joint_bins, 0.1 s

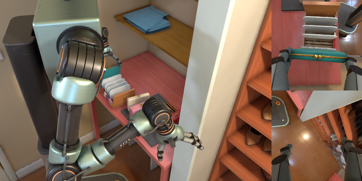R joints -23 18 142 12 -93 17, 361 -264 399, 41 0 -91, 91 -5 41, 126, tips 0 -75 146, 12 74 147, -12 74 147. L joints -28 52 54 100 -51 -36, 184 593 149, 15 -27 -95, -93 -36 -5, 126, tips 0 80 143, 12 -73 147, -12 -73 147. Torso joints 923. Base. Camera 112 -795 1185, 13 74 -66, 99 -17 0

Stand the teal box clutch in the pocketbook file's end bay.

128 128 128 128 128 128 255 128 128 128 128 128 128 128 128 128 139 123 112 125 125 118 244 128 128 128 128 128 128 128 128 128 128 128 128 128
